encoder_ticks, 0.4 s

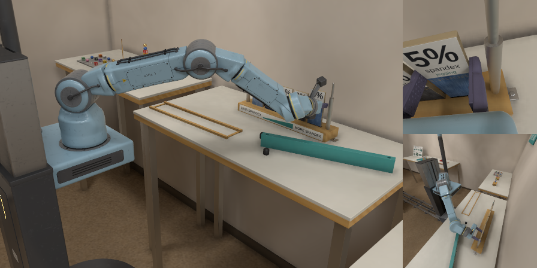R joints 48 69 10 57 91 48 37, 740 -462 117, 98 1 -21, 1 -100 -1, 54. Torso joints 575. Base. Camera -458 -1183 616, 60 68 -41, 75 -66 0
2589,2834,2162,2702,3081,2598,2464,54,575,0,0,2048

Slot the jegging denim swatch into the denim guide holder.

2590,2847,2164,2698,3085,2600,2452,45,575,0,0,2048
